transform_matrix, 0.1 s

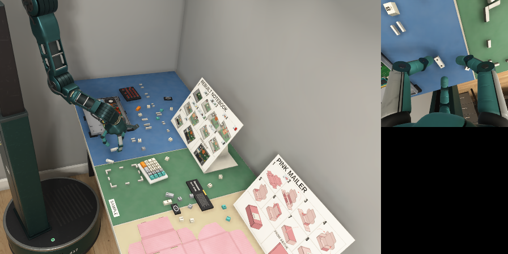R 246 -291 51, 0 1 -100, -93 -36 0, 54, tips 0 -35 153, 31 18 153, -30 18 153. Base. Camera -370 -1361 1139, 57 56 -61, 76 -63 14
matrix: 0.363 -0.932 0.000 0.246 -0.932 -0.363 0.012 -0.291 -0.011 -0.005 -1.000 0.051; gripper: 0.054; thumb: 0.000 -0.035 0.153; index: 0.031 0.018 0.153; middle: -0.030 0.018 0.153
base: 0.000 0.000 0.000

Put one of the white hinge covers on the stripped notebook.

matrix: 0.360 -0.933 -0.002 0.247 -0.933 -0.360 0.003 -0.290 -0.003 0.001 -1.000 0.045; middle: -0.031 0.017 0.153
